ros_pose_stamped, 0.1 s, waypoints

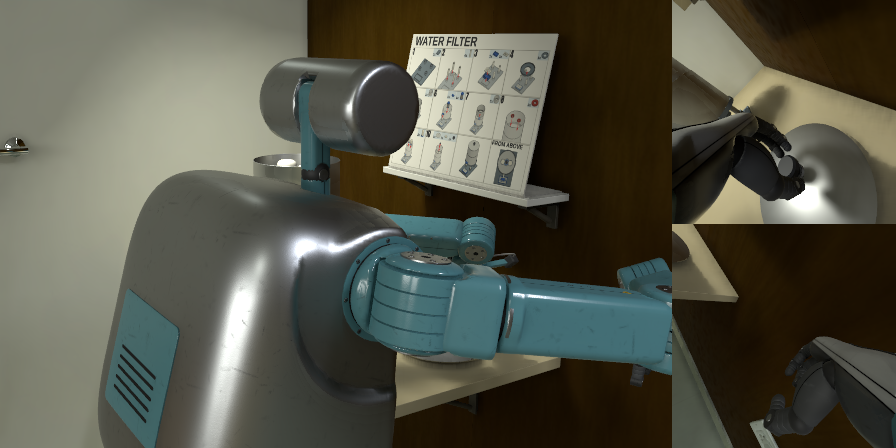R 686 -128 72, 0 0 -100, 93 36 0, 20, tips 16 23 106, 17 72 108, 6 43 74. L 623 292 58, 1 0 -100, -7 -100 0, 41, tips 15 -19 125, 24 -75 125, 7 -75 125. Base. Camera -395 -864 618, 53 82 -23, 84 -54 1
right_pose: {position: {x: 0.6858, y: -0.1278, z: 0.0720}, orientation: {x: 0.564, y: 0.826, z: -0.001, w: 0.001}}
right_gripper: {position: 0.0198}
right_thumb: {thumb_x: 0.0164, thumb_y: 0.0227, thumb_z: 0.1063}
right_index: {index_x: 0.0166, index_y: 0.0717, index_z: 0.1078}
right_middle: {middle_x: 0.0063, middle_y: 0.0434, middle_z: 0.0738}
left_pose: {position: {x: 0.6233, y: 0.2918, z: 0.0579}, orientation: {x: -0.999, y: 0.037, z: -0.003, w: 0.002}}
left_gripper: {position: 0.0411}
left_thumb: {thumb_x: 0.0151, thumb_y: -0.0187, thumb_z: 0.1246}
left_index: {index_x: 0.0235, index_y: -0.0748, index_z: 0.1252}
left_middle: {middle_x: 0.0066, middle_y: -0.0748, middle_z: 0.1253}
base: {forward: 0.0000, left: 0.0000, turn_left: 0.000}

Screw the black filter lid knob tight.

right_pose: {position: {x: 0.6858, y: -0.1279, z: 0.0718}, orientation: {x: 0.569, y: 0.823, z: -0.003, w: 0.000}}
right_gripper: {position: 0.0208}
right_thumb: {thumb_x: 0.0173, thumb_y: 0.0225, thumb_z: 0.1073}
right_index: {index_x: 0.0173, index_y: 0.0707, index_z: 0.1078}
right_middle: {middle_x: 0.0063, middle_y: 0.0437, middle_z: 0.0734}
left_pose: {position: {x: 0.6183, y: 0.2931, z: 0.0576}, orientation: {x: -0.999, y: 0.046, z: -0.001, w: 0.002}}
left_gripper: {position: 0.0316}
left_thumb: {thumb_x: 0.0151, thumb_y: -0.0232, thumb_z: 0.1246}
left_index: {index_x: 0.0235, index_y: -0.0713, index_z: 0.1252}
left_middle: {middle_x: 0.0066, middle_y: -0.0703, middle_z: 0.1253}
base: {forward: 0.0005, left: 0.0007, turn_left: 0.000}
